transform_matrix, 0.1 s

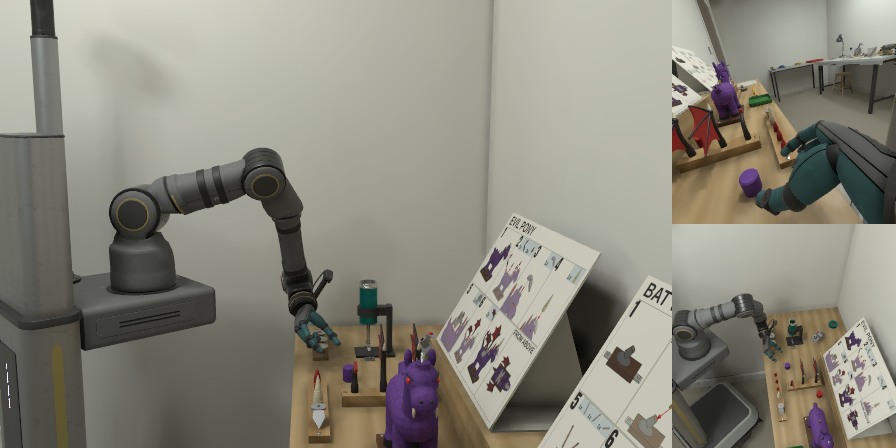R 350 -250 64, 22 -79 -58, -96 -27 0, 32, tips 12 8 105, 13 70 105, 5 36 62. Base. Camera -551 -1347 540, 64 76 -15, 76 -64 0
matrix: 0.158 -0.962 0.222 0.350 -0.555 -0.273 -0.786 -0.250 0.817 0.001 -0.577 0.064; gripper: 0.032; thumb: 0.012 0.008 0.105; index: 0.013 0.070 0.105; middle: 0.005 0.036 0.062
base: 0.000 0.000 0.000

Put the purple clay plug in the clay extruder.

matrix: 0.145 -0.967 0.209 0.349 -0.555 -0.254 -0.792 -0.259 0.819 -0.001 -0.574 0.054; gripper: 0.033; middle: 0.005 0.036 0.063
